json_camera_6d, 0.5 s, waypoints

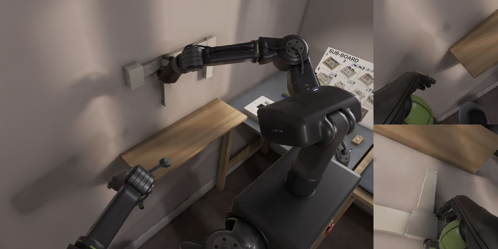R -90 -228 1026, -51 -56 65, -22 82 54, 27, tips 16 19 124, 16 76 125, 6 45 63, -10 43 56, -22 42 51. L -184 228 890, -1 74 68, 67 51 -54, 96, tips 15 12 123, 21 -106 124, 4 -106 125, -13 -107 122, -28 -104 102. Base. Camera 1769, 1 -74 -68
{"right": {"position": [-0.090, -0.228, 1.026], "rotation": [0.832, -0.135, 0.539, -0.215, 0.816, 0.537], "gripper": 0.027, "thumb": [0.016, 0.019, 0.124], "index": [0.016, 0.076, 0.125], "middle": [0.006, 0.045, 0.063], "ring": [-0.010, 0.043, 0.056], "little": [-0.022, 0.042, 0.051]}, "left": {"position": [-0.184, 0.228, 0.890], "rotation": [0.744, -0.445, 0.498, 0.668, 0.508, -0.544], "gripper": 0.096, "thumb": [0.015, 0.012, 0.123], "index": [0.021, -0.106, 0.124], "middle": [0.004, -0.106, 0.125], "ring": [-0.013, -0.107, 0.122], "little": [-0.028, -0.104, 0.102]}, "base": [0.000, 0.000, 0.000]}

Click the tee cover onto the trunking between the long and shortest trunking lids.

{"right": {"position": [-0.094, -0.231, 1.029], "rotation": [0.835, -0.132, 0.535, -0.213, 0.818, 0.535], "gripper": 0.013, "thumb": [0.016, 0.020, 0.124], "index": [0.016, 0.075, 0.125], "middle": [0.006, 0.045, 0.063], "ring": [-0.010, 0.043, 0.055], "little": [-0.021, 0.041, 0.052]}, "left": {"position": [-0.183, 0.227, 0.890], "rotation": [0.744, -0.445, 0.499, 0.668, 0.509, -0.543], "gripper": 0.096, "thumb": [0.015, 0.012, 0.123], "index": [0.021, -0.106, 0.124], "middle": [0.004, -0.106, 0.125], "ring": [-0.013, -0.107, 0.122], "little": [-0.028, -0.104, 0.102]}, "base": [0.000, 0.000, 0.001]}
